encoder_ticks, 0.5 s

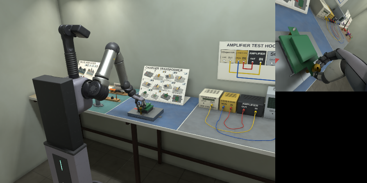R joints 143 -2 2 127 -83 -35 152, 412 -232 84, 0 0 -100, 32 -95 0, 17, tips 9 23 104, 20 53 105, 5 53 104, -9 34 51. Torso joints 752. Base. Camera -867 -1021 766, 79 50 -35, 51 -86 -6
3680,2024,2072,3492,1104,1647,3780,17,9,23,104,20,53,105,5,53,104,-9,34,51,752,0,0,2048

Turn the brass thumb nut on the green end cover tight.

3607,2085,2120,3316,1470,1407,3791,0,19,51,93,18,43,101,5,42,99,-9,35,48,752,0,0,2048
